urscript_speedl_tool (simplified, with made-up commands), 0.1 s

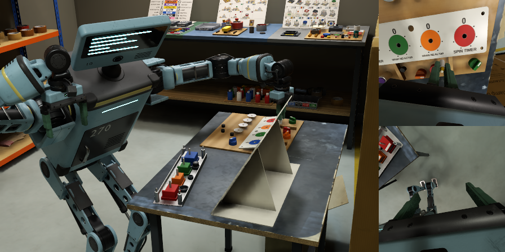R -383 498 1268, 0 100 0, -68 0 -74, 110. L 361 705 1827, 0 100 0, 71 -1 70, 11. Base. Camera 776, -1 37 93, 100 4 0

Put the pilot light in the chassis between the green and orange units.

right: speedl(in_tool([0.000, 0.000, 0.000, 0.00, 0.00, 0.00]), a=5)
right: rq_move(0)
left: speedl(in_tool([-0.009, -0.231, -0.013, -0.03, -0.01, 0.07]), a=5)
left: rq_move(255)
set_base([0.000, 0.000, 0.00])
